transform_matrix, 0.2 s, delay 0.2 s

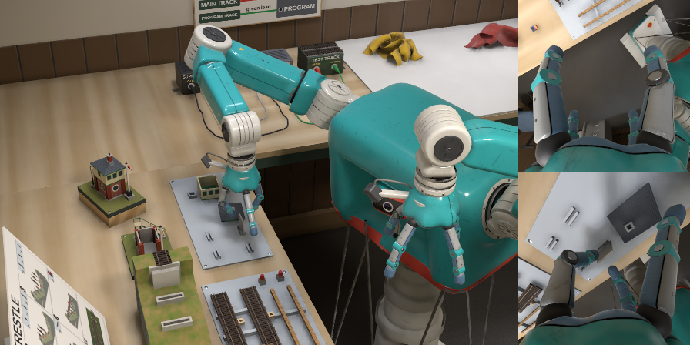R 364 -224 864, 0 0 -100, -94 34 0, 23, tips 0 -18 123, 91 0 113, 0 18 123, -96 0 108. L 412 325 1132, 0 0 -100, 0 -100 0, 126, tips 0 73 123, 73 0 123, 0 -73 123, -73 0 123. Base. Camera 1197 927 1919, -51 -66 -56, -80 60 1
right matrix: -0.337 -0.942 0.003 0.364 -0.942 0.337 -0.004 -0.224 0.003 -0.004 -1.000 0.864; gripper: 0.023; thumb: 0.000 -0.018 0.123; index: 0.091 0.000 0.113; middle: 0.000 0.018 0.123; ring: -0.096 0.000 0.108
left matrix: 1.000 0.001 -0.001 0.412 0.001 -1.000 -0.003 0.325 -0.001 0.003 -1.000 1.132; gripper: 0.126; thumb: 0.000 0.073 0.123; index: 0.073 0.000 0.123; middle: 0.000 -0.073 0.123; ring: -0.073 0.000 0.123
base: 0.000 0.000 0.000

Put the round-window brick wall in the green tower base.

right matrix: -0.338 -0.941 0.003 0.363 -0.941 0.338 -0.004 -0.225 0.003 -0.004 -1.000 0.846; gripper: 0.011; thumb: 0.000 -0.011 0.123; index: 0.096 0.000 0.108; middle: 0.000 0.011 0.123; ring: -0.096 0.000 0.109
left matrix: 1.000 0.002 -0.001 0.412 0.002 -1.000 -0.003 0.325 -0.001 0.003 -1.000 1.132
